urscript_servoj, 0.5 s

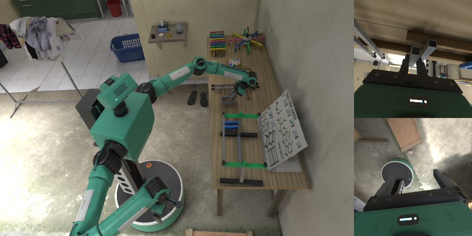R joints 110 77 -89 129 -74 103 -127, 405 -359 255, 0 0 -100, 0 -100 0, 110. L joints 94 55 -120 49 114 -110 6, 539 609 72, -61 -16 -78, 26 -96 0, 19. Torso joints 581. Base. Camera 706 -694 1340, -29 60 -75, 94 31 -11
servoj([1.9176, 1.3508, -1.5585, 2.2485, -1.2878, 1.7925, -2.2113]) # right
rq_move(0) # right
servoj([1.6339, 0.9523, -2.0890, 0.8540, 1.9846, -1.9250, 0.1028]) # left
rq_move(210) # left
set_torso([0.581])
set_base([0.000, 0.000, 0.0000])

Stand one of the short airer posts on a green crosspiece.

servoj([1.9169, 1.3506, -1.5591, 2.2481, -1.2888, 1.7916, -2.2117]) # right
servoj([1.8608, 1.0532, -2.0568, 1.2353, 1.9637, -1.8310, 0.3937]) # left
rq_move(255) # left
set_base([0.000, 0.000, -0.0004])
